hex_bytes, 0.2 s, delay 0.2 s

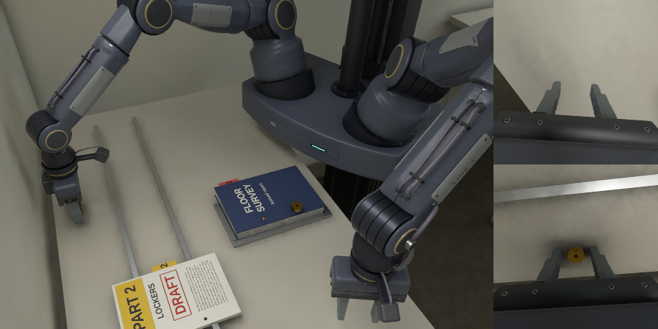R -389 744 715, 0 100 0, 38 0 -93, 44. L 186 678 414, 0 100 0, -100 0 8, 46. Base. Camera 1510, 0 65 76, 100 0 0

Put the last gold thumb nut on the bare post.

7FA7FD8017FC80B7FFAB3800800800800800800957800800800
